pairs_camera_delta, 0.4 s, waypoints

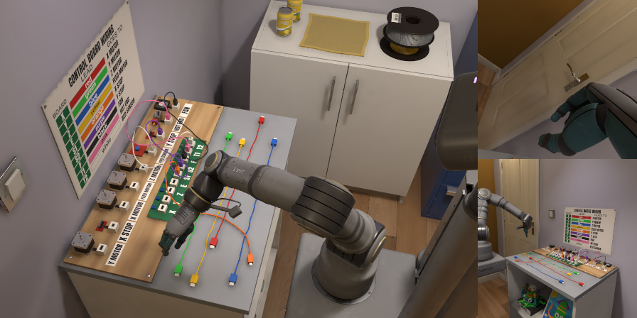R -150 202 1087, -29 75 60, -64 32 -70, 12, tips 12 22 105, 13 57 105, 5 37 62. Base. Camera 1960, 0 -68 -74

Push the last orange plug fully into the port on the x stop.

position x=+88 y=-40 z=+48 rotation rx=-19.5 ry=+22.4 rz=-1.0 thumb thumb_x=+0 thumb_y=+0 thumb_z=+0 index index_x=+0 index_y=+0 index_z=+0 middle middle_x=+0 middle_y=+1 middle_z=+0 | base forward=+0 left=+0 turn_left=+0.0
